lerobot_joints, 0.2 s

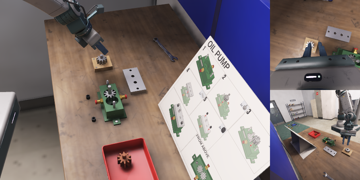R joints -18 24 31 117 -61 21 -115, 472 358 101, 44 26 -86, 54 -84 2, 24. Torso joints 499. Camera 551 -626 830, 3 72 -69, 100 -4 1
{"j1.pos": -17.6, "j2.pos": 24.1, "j3.pos": 31.2, "j4.pos": 117.2, "j5.pos": -61.1, "j6.pos": 21.0, "j7.pos": -115.4, "grip.pos": 22, "t1.pos": 499.1}

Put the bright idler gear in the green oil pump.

{"j1.pos": -19.3, "j2.pos": 26.8, "j3.pos": 31.1, "j4.pos": 115.8, "j5.pos": -64.1, "j6.pos": 19.4, "j7.pos": -115.1, "grip.pos": 22, "t1.pos": 499.0}
